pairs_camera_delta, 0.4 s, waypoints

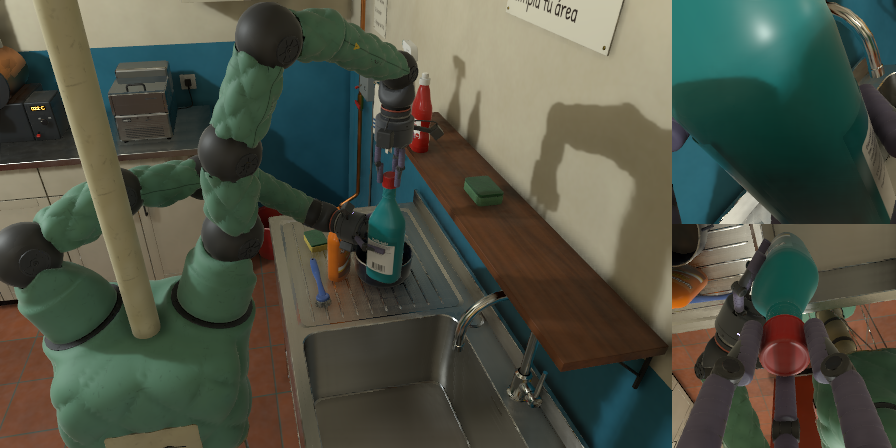R 125 -106 1160, -1 83 55, 55 46 -69, 34. L 144 42 1263, 85 29 -44, -53 47 -71, 96. Camera 1970, 0 -83 -55

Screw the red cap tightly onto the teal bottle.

R: position x=+0 y=+7 z=+4 rotation rx=+0.1 ry=+0.1 rz=-0.1 grip=-14 | L: position x=+0 y=-1 z=-1 rotation rx=-0.1 ry=+0.0 rz=+0.0 grip=-30
